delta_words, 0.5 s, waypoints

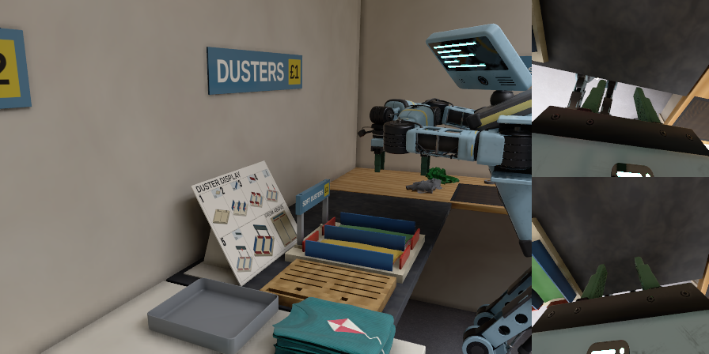R 447 358 1783, 0 100 0, 47 0 88, 50. L 601 356 1704, 0 100 1, 47 -1 88, 50. Base. Camera 551, 0 21 98, 100 1 0

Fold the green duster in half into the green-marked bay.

R near 1 tipaway 0 L left 1 up 1 near 1 tipaway 0 open 1 B500485500
